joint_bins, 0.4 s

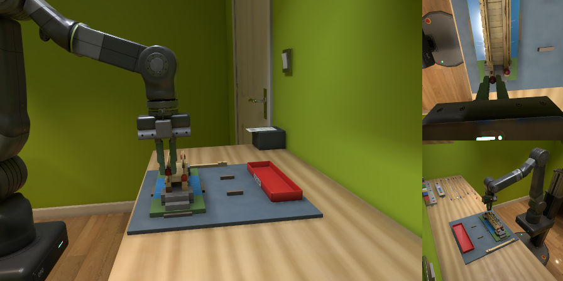R joints 6 23 87 0 70 -96, 496 -109 952, 1 0 -100, 100 0 1, 13. Torso joints 348. Base. Camera 529 -765 1148, 10 97 -21, 99 -11 -4

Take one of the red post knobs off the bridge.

153 147 119 128 118 102 1 128 128 128 128
